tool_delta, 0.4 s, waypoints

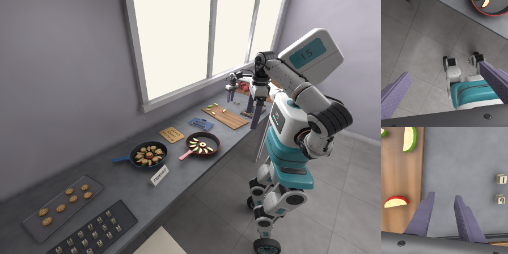R 395 770 1577, 0 100 1, 82 0 57, 37. L 281 424 684, 0 100 0, 13 0 99, 128. Base. Camera 1718, 0 57 82, 100 0 0

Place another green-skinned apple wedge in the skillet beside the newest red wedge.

R500500500 L500500500 B518500497
